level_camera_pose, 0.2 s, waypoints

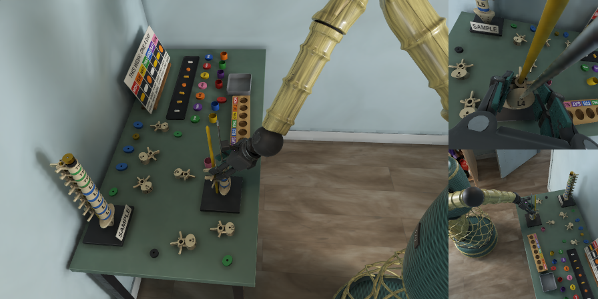R -72 892 668, -62 75 22, 34 1 94, 48. Base. Camera 1063, -5 77 64, 100 7 0
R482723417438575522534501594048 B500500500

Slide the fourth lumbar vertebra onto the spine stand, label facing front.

R482724417438576522534501594038
